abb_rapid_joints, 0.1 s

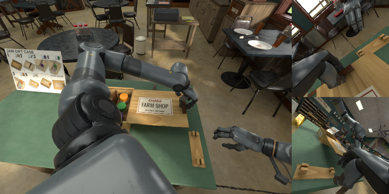R joints 37 40 -41 98 107 -63 -63, 494 13 116, -9 42 -91, -17 89 42, 36, tips 17 21 123, 26 73 125, 6 73 125, -13 40 66. L joints 42 84 -58 121 77 -47 7, 515 243 122, -13 10 -99, -73 67 16, 16, tips 16 -30 123, 25 -61 125, 6 -64 124, -14 -43 56. Torso joints 707. Base. Head 52 48. Camera 99 62 640, 41 53 -74, 79 -62 0
T_ROB_R: MoveAbsJ [36.8,39.9,-41.1,98.3,107.2,-63.0,-62.7], vmax, fine, tool0;
T_ROB_R: g_MoveTo 35.6;
T_ROB_R: Set_thumb [17.1,20.8,123.3];
T_ROB_R: Set_index [25.9,73.0,124.8];
T_ROB_R: Set_middle [5.6,72.8,124.7];
T_ROB_R: Set_ring [-13.1,40.0,66.4];
T_ROB_L: MoveAbsJ [42.3,83.6,-58.4,121.3,76.7,-47.0,7.5], vmax, fine, tool0;
T_ROB_L: g_MoveTo 16.0;
T_ROB_L: Set_thumb [16.4,-30.4,123.4];
T_ROB_L: Set_index [24.8,-61.4,124.6];
T_ROB_L: Set_middle [5.6,-64.5,123.8];
T_ROB_L: Set_ring [-13.6,-42.9,56.5];
Set_torso [707.0];
Set_base [0.0,0.0,0.0];
Set_head [51.9,48.0];

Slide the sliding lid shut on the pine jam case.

T_ROB_R: g_MoveTo 35.5;
T_ROB_R: Set_thumb [17.2,21.2,123.6];
T_ROB_R: Set_index [26.1,72.6,124.7];
T_ROB_R: Set_middle [5.6,72.6,124.8];
T_ROB_R: Set_ring [-13.2,40.0,66.2];
T_ROB_L: MoveAbsJ [42.3,84.2,-58.3,121.7,77.3,-47.3,7.2], vmax, fine, tool0;
T_ROB_L: g_MoveTo 0.5;
T_ROB_L: Set_thumb [20.8,-61.5,110.4];
T_ROB_L: Set_index [23.8,-43.3,117.7];
T_ROB_L: Set_middle [5.6,-49.2,116.3];
T_ROB_L: Set_ring [-13.5,-43.0,56.5];
